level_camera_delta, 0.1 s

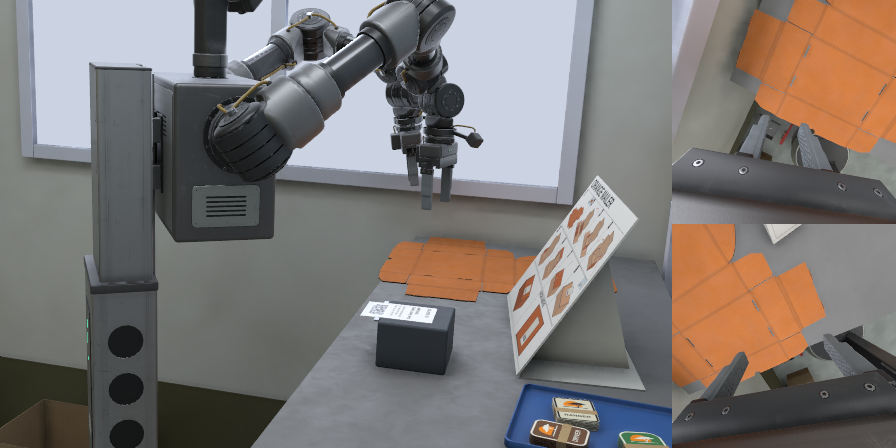R 224 320 1710, 2 100 -2, -45 -1 -90, 105. L 201 319 1978, 15 99 7, 0 7 -100, 41. Base. Camera 500, 1 22 98, 100 -4 0

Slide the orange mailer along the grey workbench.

R509510511499541500497 L547530508500500499477 B500500500
